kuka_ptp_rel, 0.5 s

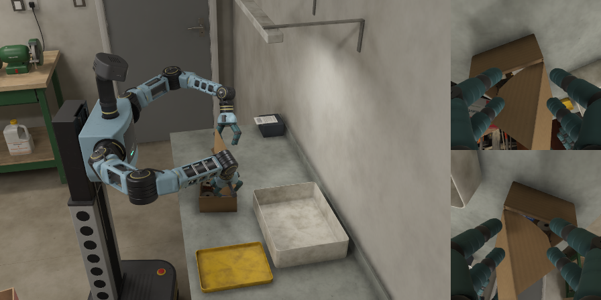R joints 110 55 -110 94 -53 69 10, 503 -180 169, -1 50 -87, -94 -30 -16, 48, tips 18 -32 131, 19 32 131, -19 32 131, -19 -32 131. L joints 104 54 -103 94 -58 69 14, 511 164 166, 1 -50 -87, 94 -29 18, 48, tips 19 32 131, 19 -32 131, -19 -32 131, -19 32 131. Torso joints 701. Base. Camera 522 -1576 1222, -1 85 -53, 100 0 -2

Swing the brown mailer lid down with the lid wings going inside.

R: PTP_REL {A1 -0.32, A2 -0.66, A3 0.35, A4 0.01, A5 -0.22, A6 -0.34, A7 0.67}
R: GRIP(48.6)
L: PTP_REL {A1 -0.28, A2 -0.41, A3 0.27, A4 -0.06, A5 0.06, A6 0.00, A7 0.08}
L: GRIP(48.4)
